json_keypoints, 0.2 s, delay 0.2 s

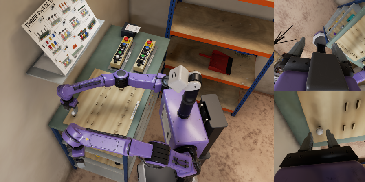R 674 -245 72, 0 0 -100, -90 43 0, 46. L 564 160 320, 0 0 -100, 0 -100 0, 94. Base. Camera 389 601 1397, -9 -58 -81, -99 11 3
{"right": {"points": [674.2, -245.1, 192.4, 703.5, -259.5, 72.3, 644.1, -230.9, 72.5]}, "left": {"points": [564.2, 160.4, 440.2, 564.3, 103.4, 320.2, 564.2, 217.4, 320.3]}, "base": [0.0, 0.0, 0.000]}

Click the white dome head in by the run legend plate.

{"right": {"points": [673.9, -244.9, 184.4, 703.6, -259.4, 64.4, 644.3, -230.9, 64.3]}, "left": {"points": [564.3, 160.6, 440.1, 564.3, 103.7, 320.1, 564.3, 217.7, 320.1]}}
